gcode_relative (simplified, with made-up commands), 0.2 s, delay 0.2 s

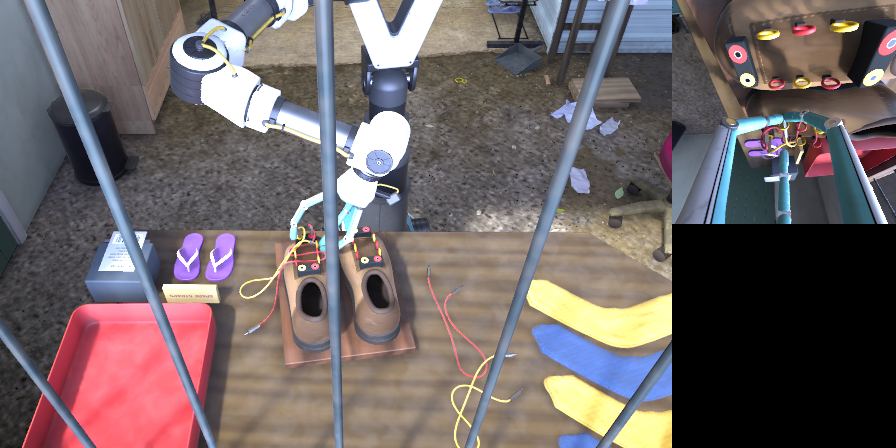R 461 -237 901, 4 -46 -89, 79 -53 31, 38, tips 0 -8 200, 8 1 200, -52 30 200. Base. Camera 1298 -305 1835, -69 8 -72, 14 99 -2

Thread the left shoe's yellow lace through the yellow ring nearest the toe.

G91 G1 X0.5 Y3.7 Z-1.6 A4.1 B-0.9 C-2.4 S39.3
M100 (thumb) 0.0 1.1 1.1
M100 (index) 2.5 -3.8 0.6
